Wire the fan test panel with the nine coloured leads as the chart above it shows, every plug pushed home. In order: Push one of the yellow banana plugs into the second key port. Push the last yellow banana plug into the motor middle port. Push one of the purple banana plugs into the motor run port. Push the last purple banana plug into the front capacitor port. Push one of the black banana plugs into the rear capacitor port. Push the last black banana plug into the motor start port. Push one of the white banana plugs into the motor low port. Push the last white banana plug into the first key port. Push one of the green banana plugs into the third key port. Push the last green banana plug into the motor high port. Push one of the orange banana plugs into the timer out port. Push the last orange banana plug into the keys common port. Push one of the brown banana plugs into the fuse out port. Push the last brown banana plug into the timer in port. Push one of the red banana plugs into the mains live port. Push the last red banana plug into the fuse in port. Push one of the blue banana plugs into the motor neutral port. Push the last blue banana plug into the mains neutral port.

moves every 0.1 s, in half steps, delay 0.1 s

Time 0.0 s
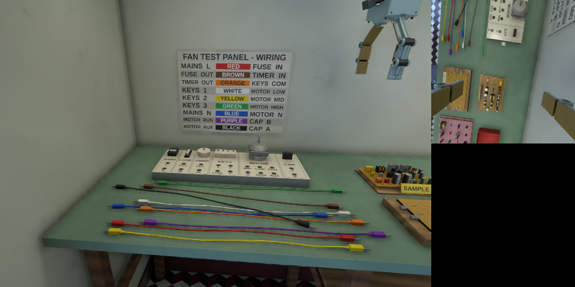C521 R626518445500600500508500600176e653372348

hold
B502500500
B509500500
B518500500
B528500500
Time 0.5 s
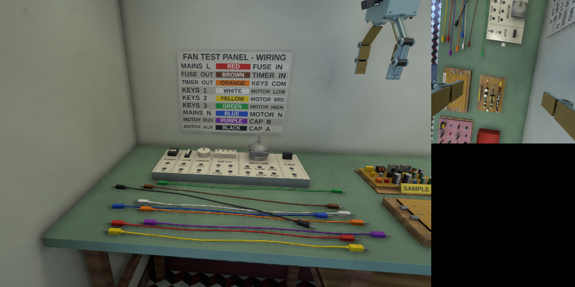C521 R624518445500600500508500600176e652372348

B537500500
B545500500
B552500500
B558500500
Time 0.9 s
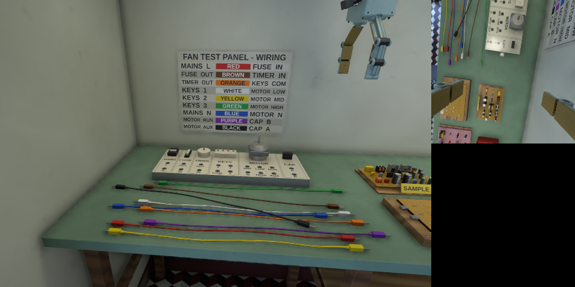C521 R608519446500600500508500600176e638372349

B563500500
B565500500
B568500499
B568500500
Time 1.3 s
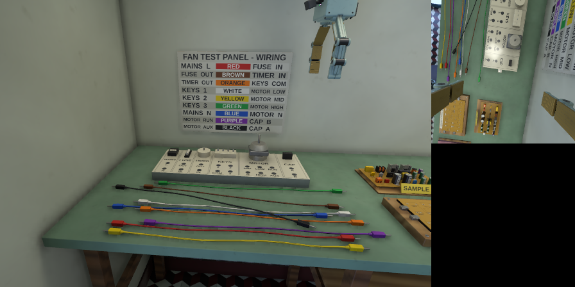C521 R582519448500600500508500600176e612372351

B568500500
B566500500
B564500499
B559500500
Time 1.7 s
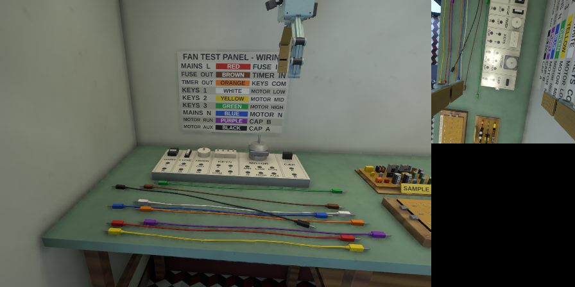C521 R554518451500600500508500600176e584372354

B553500500
B546500500
B539500500
B530500500
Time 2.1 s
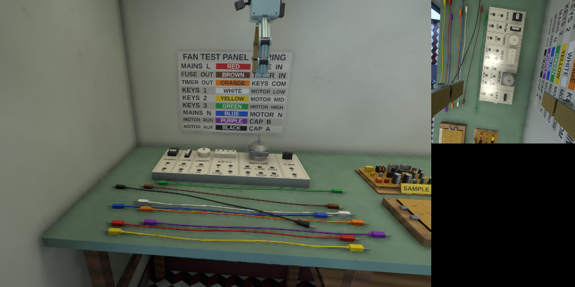C521 R532519452500600500508500600176e561372355

B522500500
B512500500
hold
hold
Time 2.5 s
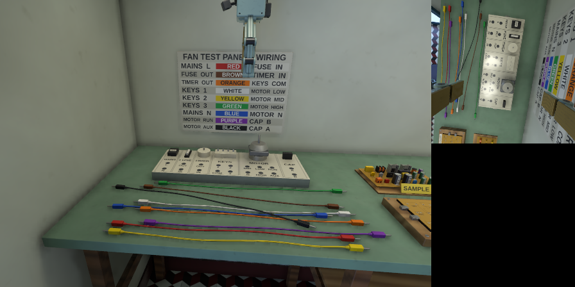C521 R524519453501600500508500600176e551372356

hold
hold
hold
hold
R490508487498502501460
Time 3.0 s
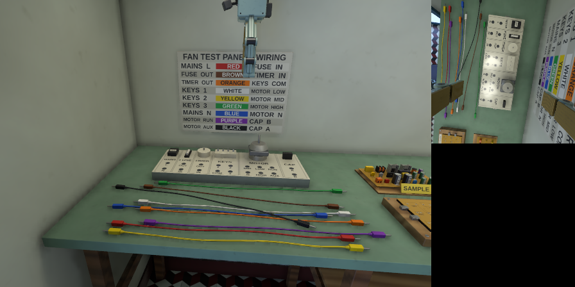C521 R525519453500600500508500600176e552372356

R480516474497506503460
R469526459491514508460
R465530450484524513460
R464532448481530517460
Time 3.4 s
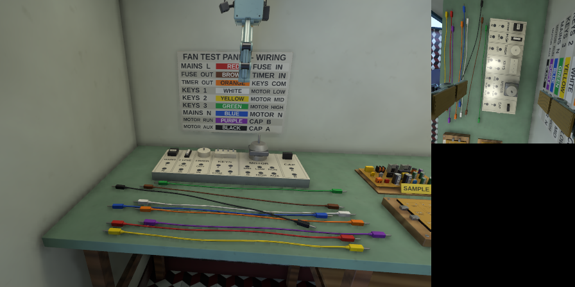C521 R521521448497600497513503599156e551372356

R463530450480530519460
R468524457481528517460
R475522467482524514460
R485510480489514509460
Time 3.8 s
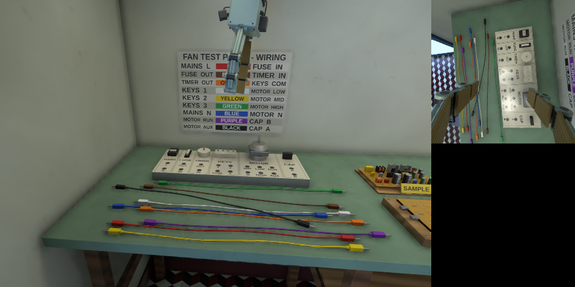C521 R514528438485598487532517593113e551374358

R494502492496504506460
R499500498499500503460
R500500500498500501460
R501500502498500501464
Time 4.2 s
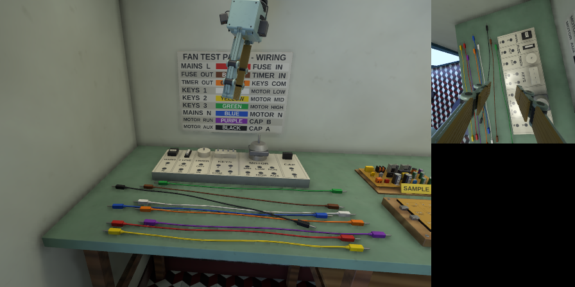C521 R512529435481597484537523590056e552375359

R500500500
hold
R499502498500502500500
R489508485493512505500
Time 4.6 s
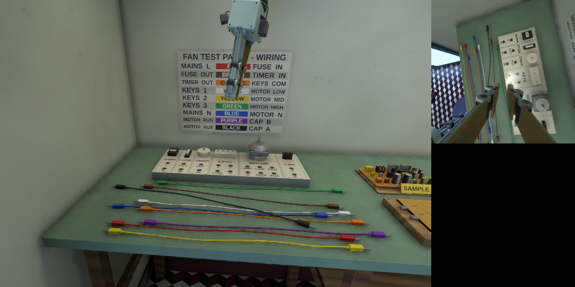C521 R512529435480597483537523590020e553375360

R479516472487522510500
R473524464481528512500
R473524462478528514500
R473524462476530515500
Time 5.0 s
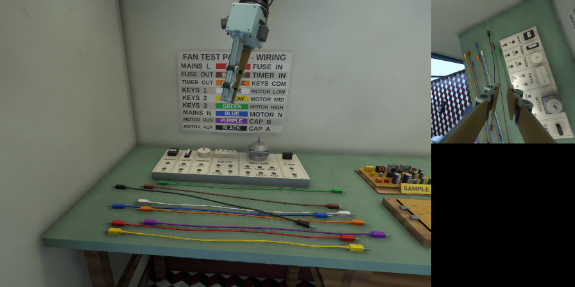C521 R509532430473594479547532583020e553376361

R473522462476530515500
R473522462476530515500
R473522464476530515500
R476522465475530513500
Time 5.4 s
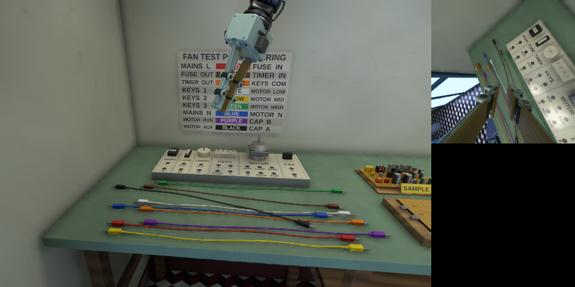C521 R503537422460587471559549565020e555380365

R476518465475530513500
R474518465474530511500
R475522467474530511500
R475520467472530512500
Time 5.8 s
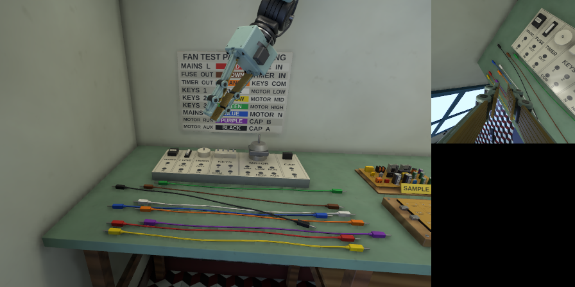C521 R498541415447578467566562541020e558384369

R478518468472530512500
R478518468473528509500
R478520468473528509500
R478518468473528509500
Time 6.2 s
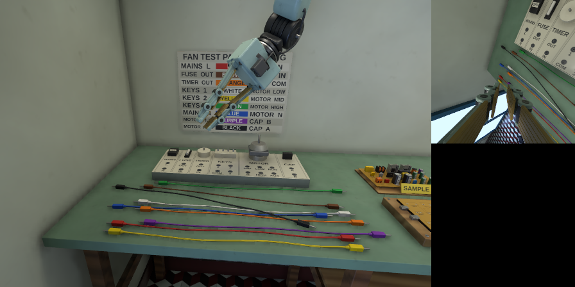C521 R493545408435568466568572514020e559389373

R478518468471528508500
R478518468471526508500
R478520468473526507500
R478520468472526506500
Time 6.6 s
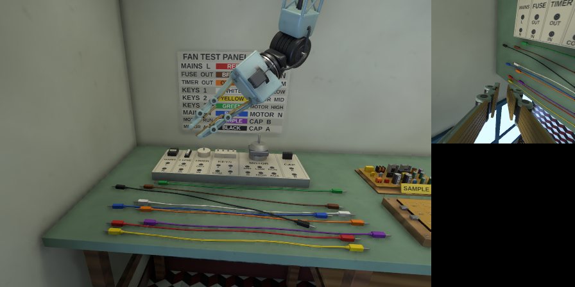C521 R488549402425558468564575486020e560394378

R478518468472528506500
R476518469472526506500
R478518468471526504500
R475522467471526504500
